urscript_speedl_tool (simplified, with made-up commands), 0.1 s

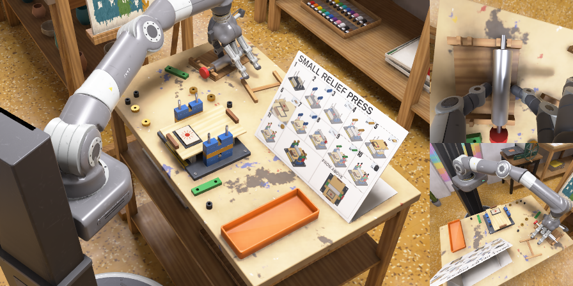R 37 1265 1681, 10 99 9, 68 0 -73, 36, tips 0 -31 176, 30 122 160, 0 29 179, -30 125 157. Base. Camera 1305, 0 71 71, 100 0 0

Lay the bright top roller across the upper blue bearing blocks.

speedl(in_tool([0.000, 0.000, 0.000, 0.00, 0.00, 0.00]), a=5)
rq_move(228)
set_thumb([0.000, -0.052, -0.009])
set_index([0.000, -0.011, 0.008])
set_middle([0.000, 0.035, -0.014])
set_ring([0.000, -0.009, 0.009])
set_base([0.000, 0.000, 0.00])
